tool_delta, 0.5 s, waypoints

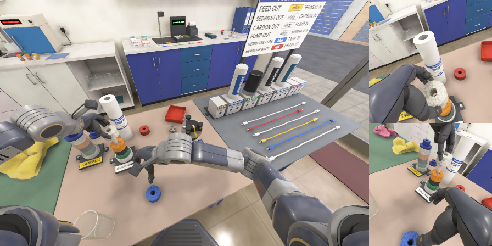R -155 464 197, -25 94 -24, -69 0 72, 83, tips 15 -2 125, 23 96 125, 6 96 125, -10 40 66, -21 39 60. L -331 405 344, 28 95 15, 49 -1 -87, 53, tips 15 -12 124, 24 -80 125, 6 -79 125, -10 -43 56, -22 -42 51. Base. Head 0 46. Camera 1493, 0 72 70, 100 0 0

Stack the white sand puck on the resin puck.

R500500500500500500501t500500500i500500500m500500500r500500500l500500499 L484500546500500500485t502476496i499513498m500513497r500500501l500500500 B500500500
